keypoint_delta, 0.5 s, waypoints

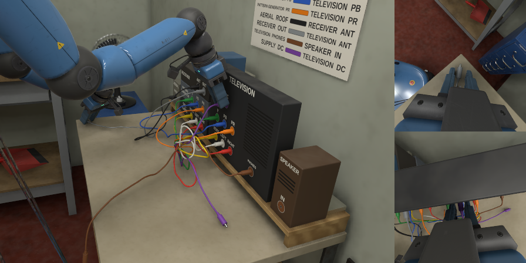R 79 304 847, 40 90 17, 38 0 -93, 22. L -394 509 1149, -50 82 28, 49 0 87, 27. Base. Camera 1308, 2 43 90, 100 -5 0

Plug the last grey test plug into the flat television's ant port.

R454477477496499508503500493 L499501499488500478514500525 B500500500
